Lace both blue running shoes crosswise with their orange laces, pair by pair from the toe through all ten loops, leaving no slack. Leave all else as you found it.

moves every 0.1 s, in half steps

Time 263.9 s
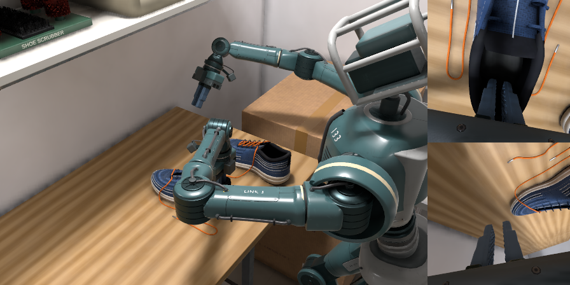C535 R478680561457579457560490421014e574646565 L501709483500600500555500584010e486649409

L523500486e499498494
L523500486
L516500489
L509500494
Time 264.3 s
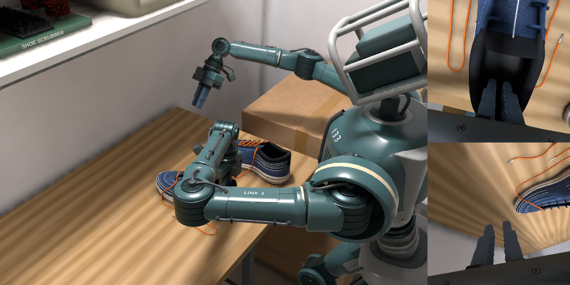C535 R478680561457579457560490421014e574646565 L504709480500600500555500584010e486649407

L495494503
L481486513
L474466518
L481442513
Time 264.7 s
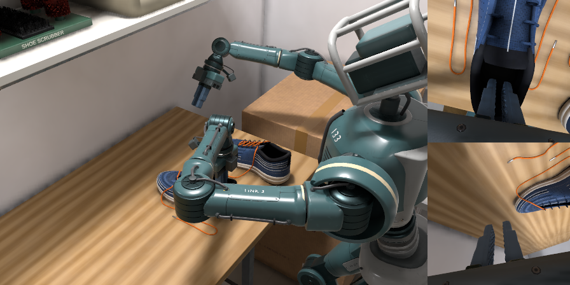C535 R478680561457579457560490421014e574646565 L501704483500600500555500584010e486647409

L490426512500500500526
L492422519
L491432537
L489448561
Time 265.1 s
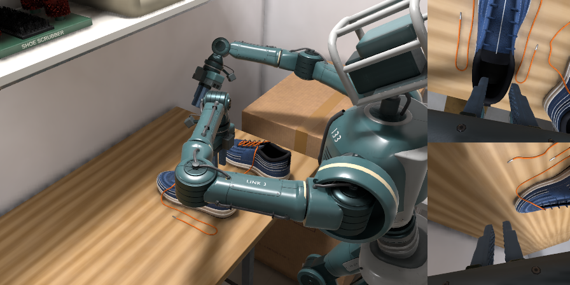C535 R478679561457579457560490421014e574646565 L499689489500600500555500584036e487640413

L489462583e523474575
L486472595e532480591
L486474599e541484597
L486474599e550486595
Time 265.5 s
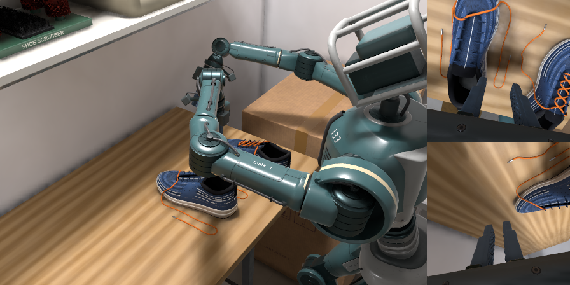C535 R478680561457579457560490421014e574646565 L496682509500600499555500584036e494636432

L490480577e545488574
L495492538
hold
L498500500502500500500
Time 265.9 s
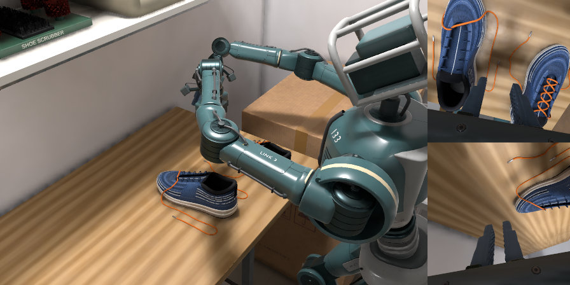C535 R478680561457579457560490421014e574646565 L495680516500600500555500584036e500634442

hold
B500500504
B500500513
B500500520
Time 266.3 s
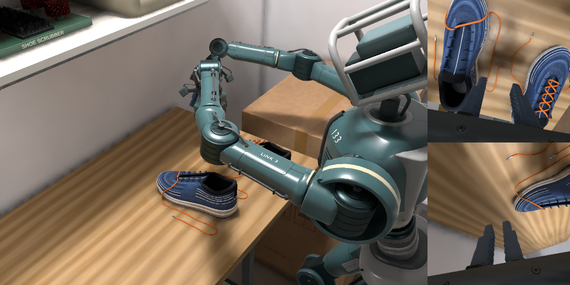C535 R476680558458579456562490422014e572646565 L494680514500600500553500585036e500634440

B500500517
hold
hold
hold
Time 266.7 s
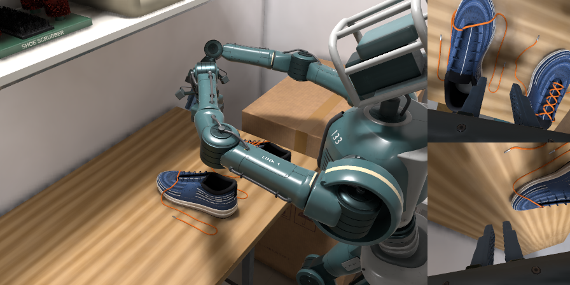C535 R473680556459579455564490424014e568646564 L492680512500600500551500586036e500634437

hold
hold
L514538501500502500488
L528574501498504502500
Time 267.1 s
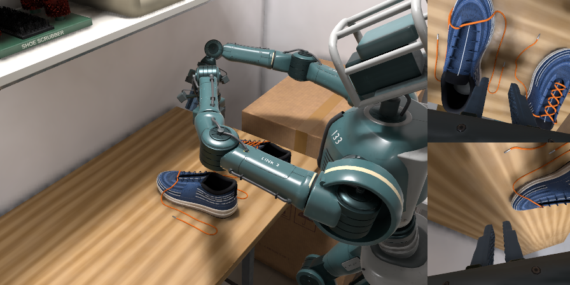C535 R473679556459579455564490424014e568646564 L494686512500600500552500585027e499636437

L535592500
L536590503498504502500
L536590503498504502500e501540504
L535588500498504502500e504536509
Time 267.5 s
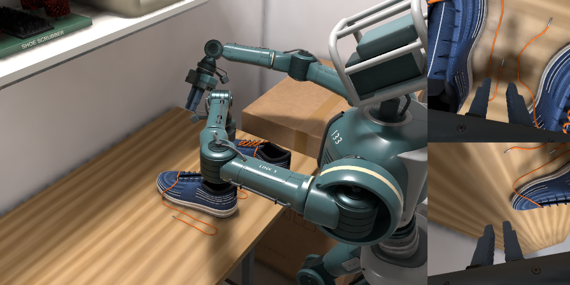C535 R473679556459579455564490424014e568646564 L502705512499600498554503584024e499646438

L527584499
L519578497500502500500
L509566496500502500500
L501556492
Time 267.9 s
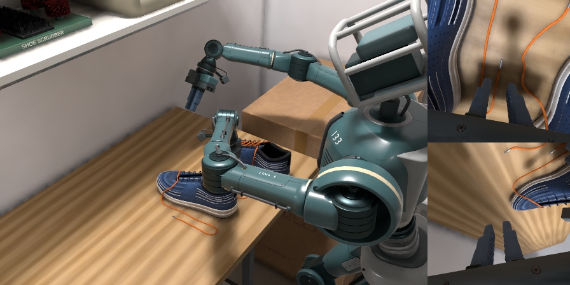C535 R473680556459579455564490424014e568646564 L505721511499600497556503583024e500654438

L499534496
hold
hold
hold
L500504500500498500488
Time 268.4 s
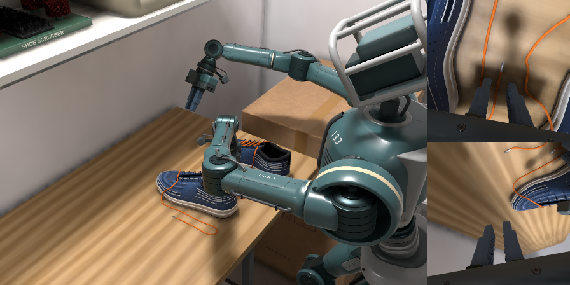C535 R473680556459579455564490424014e568646564 L505724511499600497555503583024e500657438

L500512498500496502500
L500516498500496502500
L500516500
L500512500
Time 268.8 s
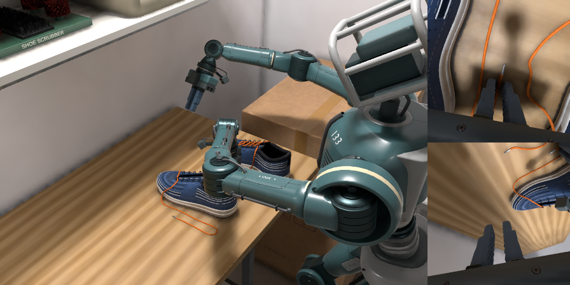C535 R473680556459579455564490424014e568646564 L505727511498600497554504584012e500658438

L500506500
L500502500500500500488
hold
hold
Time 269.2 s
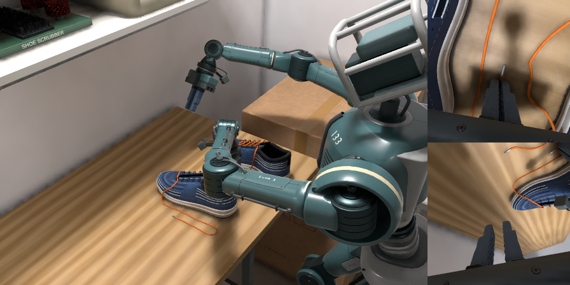C535 R473680556459579455564490424014e568646564 L505728511498600497554504584003e500659438

hold
hold
hold
L500448500
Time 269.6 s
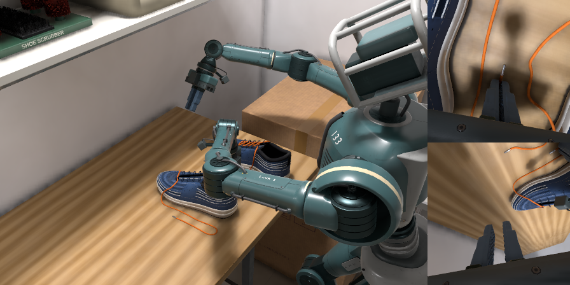C535 R473680556459579455564490424014e568646564 L505727511498600497554504584003e500659438

L498396502500498500500
L489374506504496501500
L478382510508494503500e491436492
L456394520515490507500e494438489
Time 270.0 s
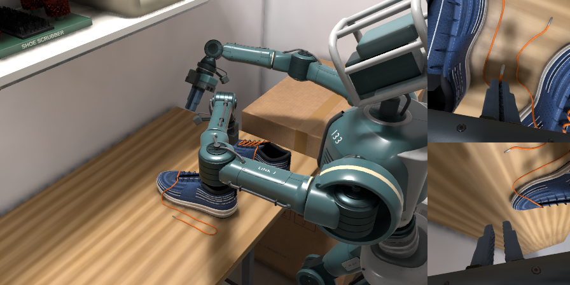C535 R473679556459579455564490424014e568646564 L502701512496600501551501586003e498647436

L433406532523484510500
L415414541530478512500
L402416547536476515500
L397420548536474517500
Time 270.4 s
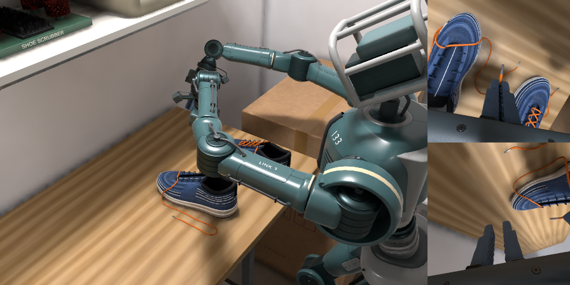C535 R473679556459579455564490424014e568647564 L483682522485596522537484592003e498638434

L398422544536474517500
L404432523532472516500e498476489
L408446491528468511500e485480469
L416466450521464506500e473492438
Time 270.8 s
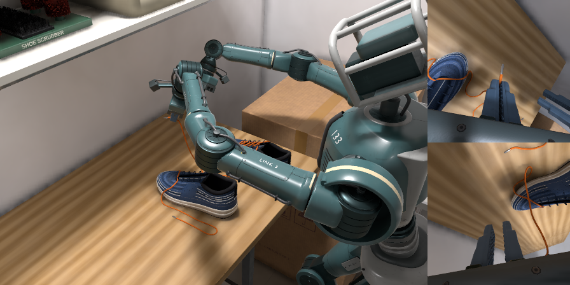C535 R473679556459579455564490424014e568646564 L463669524469587538518467593003e497633432

L424484415516462501500e464500418
L428498393513460498500e467500404
L432502384509458496500
L435502378509458494500
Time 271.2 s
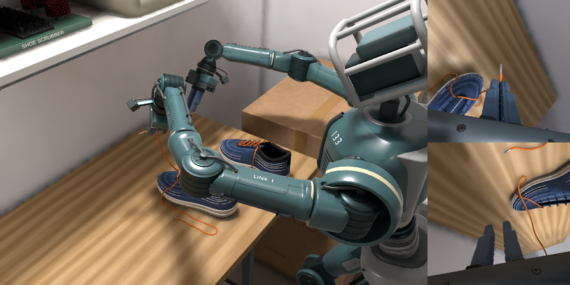C535 R473680556459579455564490424014e568647564 L447668501460585534489458590003e490634413

L435502378509458494500
L433504378509458496500
L433504380509458496500e498504422
L433504378509458496500e501502429
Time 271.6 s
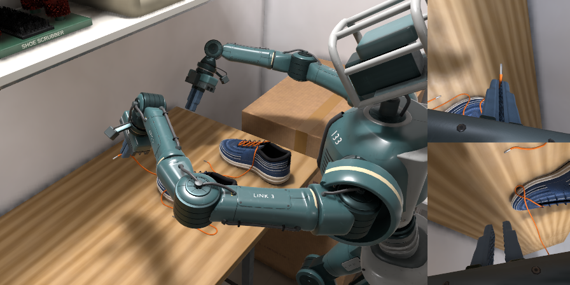C535 R473679556459579455564490424014e568646564 L432668475454584527461453579003e488636394

L435502378509458494500e507504432
L435504378509458494500e509506439
L433502378509458496500
L435502378509458496500
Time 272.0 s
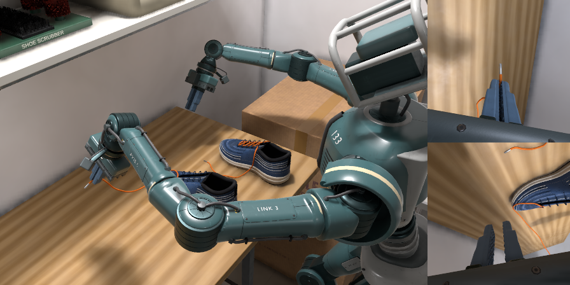C535 R473680556459579455564490424014e568646564 L418669448450585518437450559003e490637380

L435504378509458496500
L435504378509458496500
L439504381509458494500
L452504399509458494500e501494496
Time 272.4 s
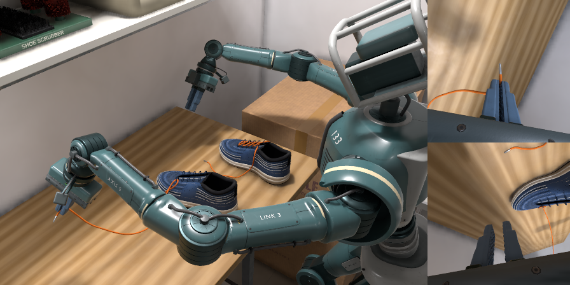C535 R473680556459579455564490424014e568646564 L404670423450586509420450532003e491639374

L466504429509456494500
L494504477512454492500
L524506527514454488500
L550506570517454485500
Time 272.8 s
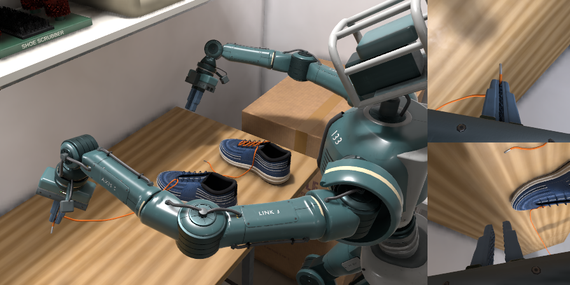C535 R473680556459579455564490424014e568646564 L405671421455589501411455499003e491637377

L565506598517454483500
L573508609519452483500e489492551
L575508612519452483500e492492553
L575506612520452481500e495496558
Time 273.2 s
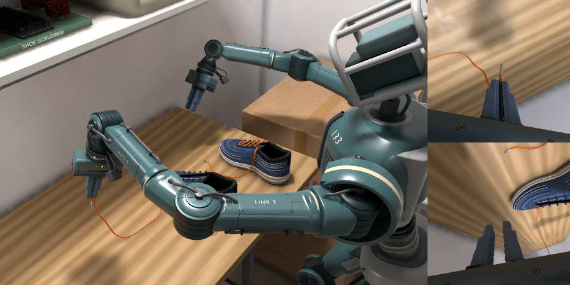C535 R473680556459579455564490424014e568646564 L421673444467594500413469462003e489636387

L575508614520452481500
L573508613519452483500
R500502498 L573508611519452483500
R502506490 L569512608519450483500
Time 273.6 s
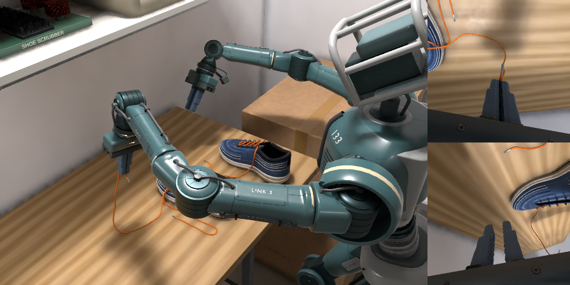C535 R473680555459579455564490424014e568646564 L437674468479598504429488430003e488637402

R503514482 L567520602517450485500e506506566
R507520475 L562530595513450484500e510508565
R508522469 L555538586509450485500
R506522467 L551552577503450486500
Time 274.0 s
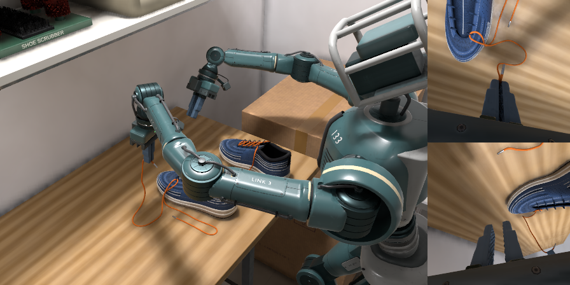C535 R474684550458579455564490424014e571648566 L450681488488599506459501409003e490640417

R506522467 L546564570501450486500
R506524467 L541570563499448486500
R508522467 L538570556496452487500
R508522469 L532562547496462491500
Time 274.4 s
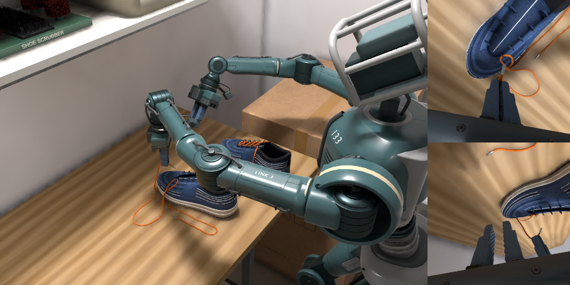C535 R476689542459579455564490424014e573651567 L459696501498600501495501400003e496646433

R508522469 L524552537497474493500
R506522467500502500500 L516540525499486496500
R506520469 L511528518
R504514480 L506514509
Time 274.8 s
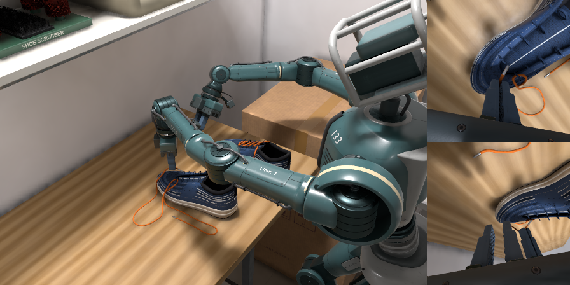C535 R477693536458579455563490423014e575653568 L462704506500600500504500400003e502650442

L502504502
hold
hold
hold
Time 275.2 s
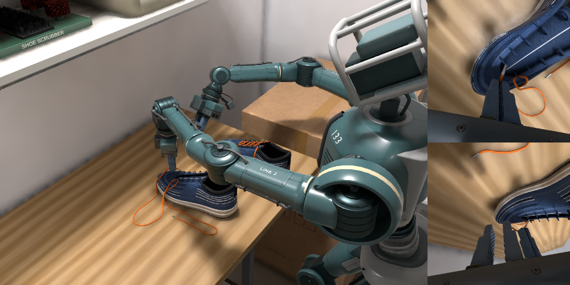C535 R477694536458579455563490423014e575654568 L462704506500600500504500400003e502650442

hold
L498506498502484490500
L496510497503470482500
L500512498503470482500
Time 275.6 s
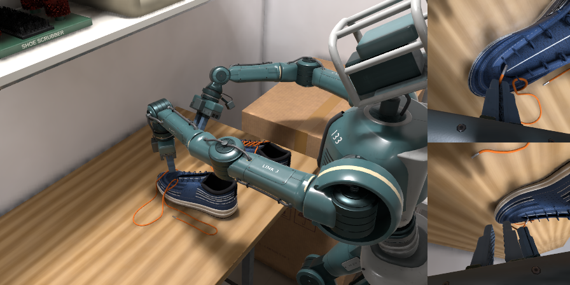C535 R477694536458579455563490423014e575654568 L462706506509600502517501402003e505650446

L502506498502482488500e527492531
L500502498501492496500
hold
hold
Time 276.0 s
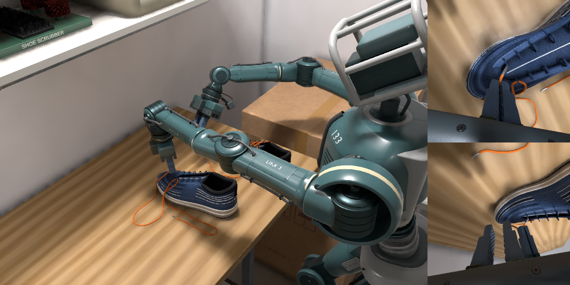C535 R477693536458579455563490423014e575654568 L462706505511599503523501403003e508649450

hold
L496500499500490502500e488506486
L494500499500478502500
L494502499500474502500
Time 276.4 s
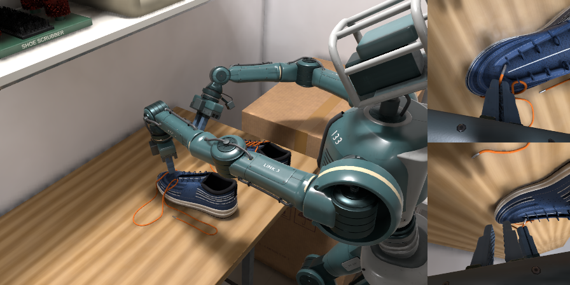C535 R477694536458579455563490423014e575654568 L461706505510599504533500406003e506650447

L500504500497476504500
L502504500497484504500
L500502500
hold
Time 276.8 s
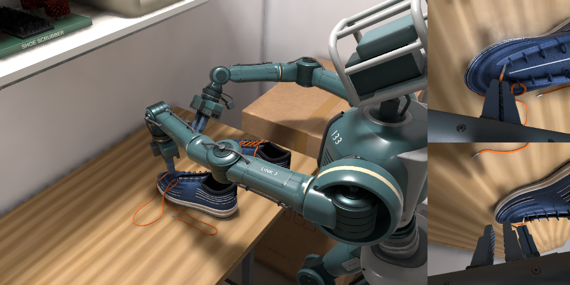C535 R477693536458579455563490423014e575654568 L461707505508600504542500409003e504651444

hold
hold
hold
hold
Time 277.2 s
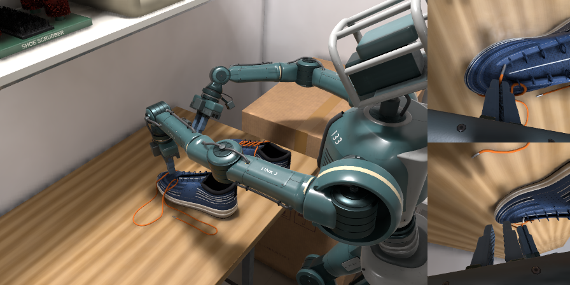C535 R477693536458579455563490423014e575654568 L461707505508600504542500409003e504651444

L500500502500512500500
L502500502500524502500
L502498502500528502500
L502500500500526502500
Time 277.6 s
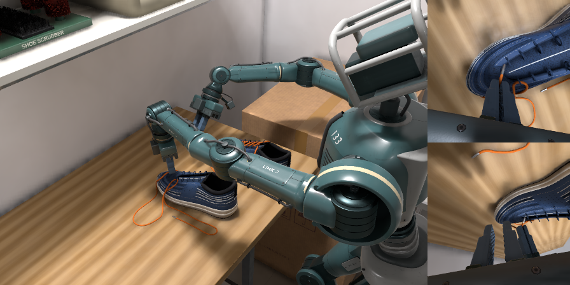C535 R477693536458579455563490423014e575654568 L462707506508600502526500404003e505651446

L506500499500516502500
L509502496
R500500500 L509502496
L508504499500500498500
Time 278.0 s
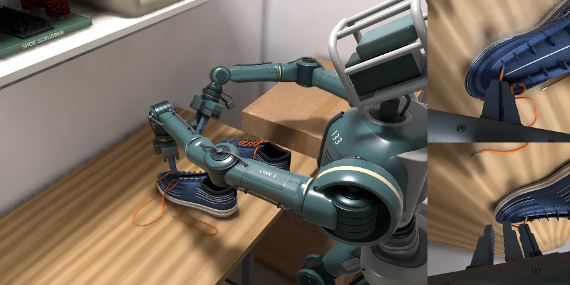C535 R477693536458579455563490423014e575654568 L463707505507600502522500402003e502652442

hold
L502502502500498502500
L500500500495492515500
L499500496489484528500
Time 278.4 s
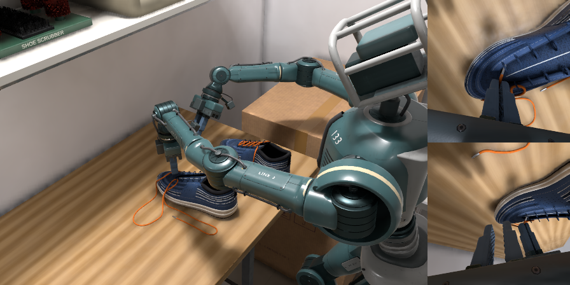C535 R477693536458579455563490423014e575654568 L464707505500600499526500403003e501653441

L499500496486480534500e491494484
L501502496485480536500
L501500496487480536500
L503502496488480534500
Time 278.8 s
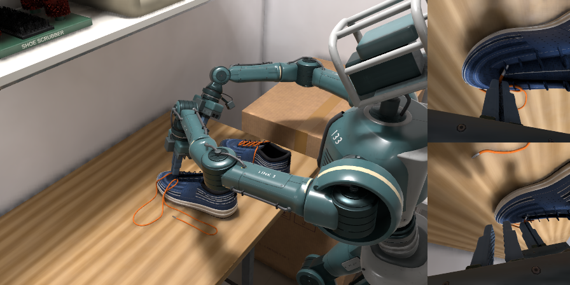C535 R477693536458579455563490423014e575654568 L464708504475596488541499409003e500652439

L504500499486480534500
L506500499486482532500
L508500501
L510500502500502500500
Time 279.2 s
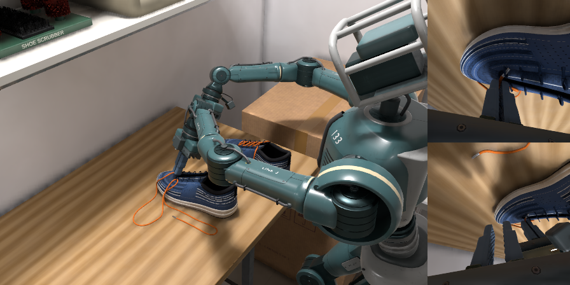C535 R477694536458579455563490423014e575654568 L465708504460589478549500413003e503653443

L508504501509514485500
L506508503513522476500
L502506500510516481500
hold
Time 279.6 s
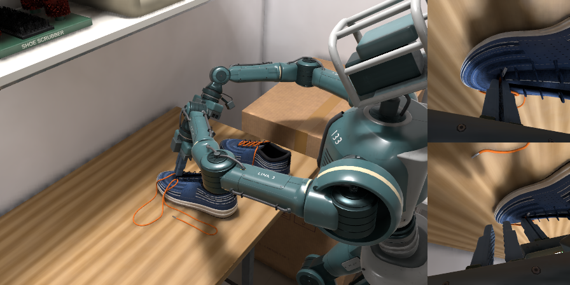C535 R477693536458579455563490423014e575654568 L466709505470595488539501408003e499653438

L502500502
hold
hold
hold
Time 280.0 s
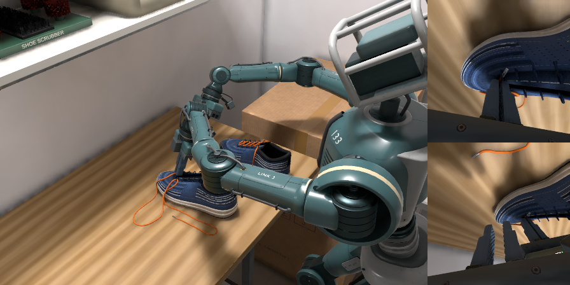C535 R477693536458579455563490423014e575654568 L467709505470595488539501408003e500653438

L500500500500500500510
L500500500500500500506
hold
L500492500
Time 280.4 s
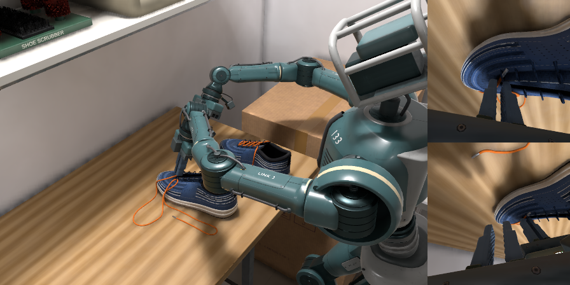C535 R477693536458579455563490423014e575654568 L467709505470595488539501408008e500653438

L498484498500502498500
L492484497501508496500
L487490495501514496503
hold
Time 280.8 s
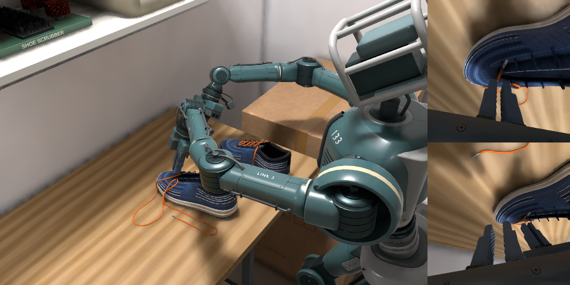C535 R477693536458579455563490423014e575654568 L465706504471595490533500406008e499652436

L496498499500504498500
hold
hold
hold
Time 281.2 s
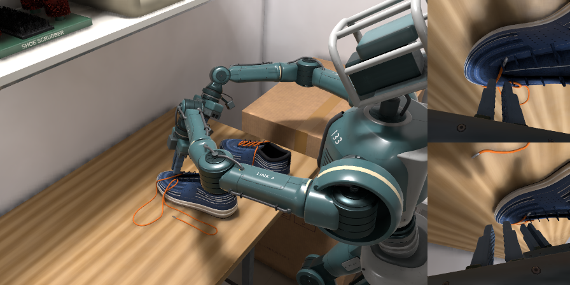C535 R477693536458579455563490423014e575654568 L465706504472595490532500405011e498652436

hold
hold
L498512502496506509500
L496524501493510515500
L496524501496506511503
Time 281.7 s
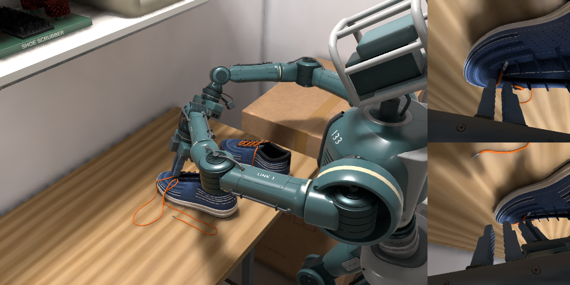C535 R477693536458579455563490423014e575654568 L464709504465593489528499404011e499653436

L498516500e500500500
L500510500500500502495
hold
hold
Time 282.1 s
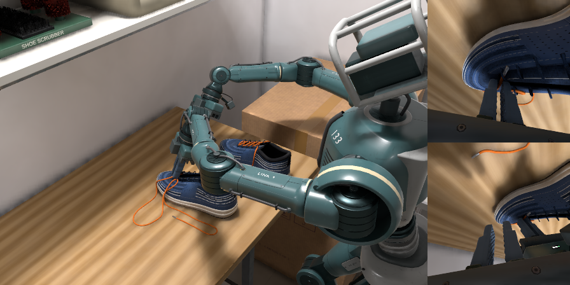C535 R477693536458579455563490423014e575654568 L464711504464592489528500404007e499653437

L500500500500500498493
hold
L500498498500498500500
L503496496500488500500
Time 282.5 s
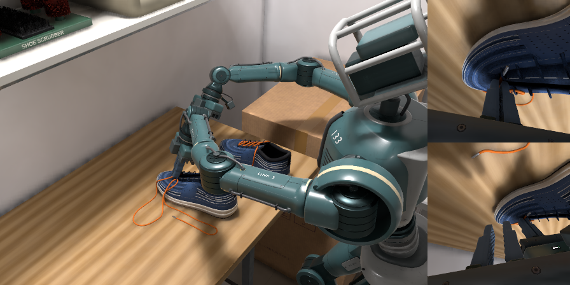C535 R477694536458579455563490423014e575654568 L464710504464593488530500405002e499653437

L507494497500480500500
L514494503503484494500
L517494505504492491500
L513498505
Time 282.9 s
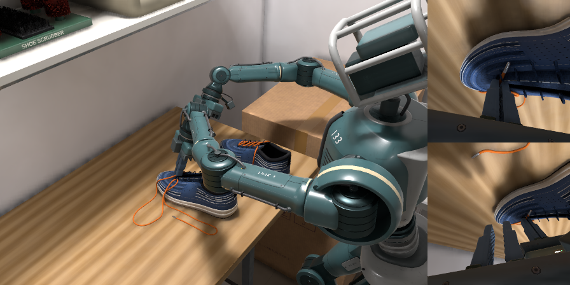C535 R477693536458579455563490423014e575654568 L467709505470594487539500408002e500653438

L506500501500498498510
L502500500500500500506
L500500500500500500500
hold
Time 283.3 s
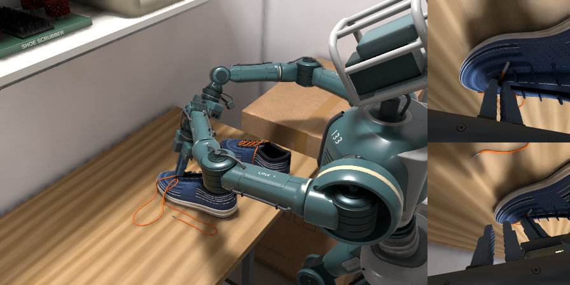C535 R477693536458579455563490423014e575654568 L467709505470594487539500408006e500653438

L500498500
L500492500
L498484500500502498500
L492484499500508498500
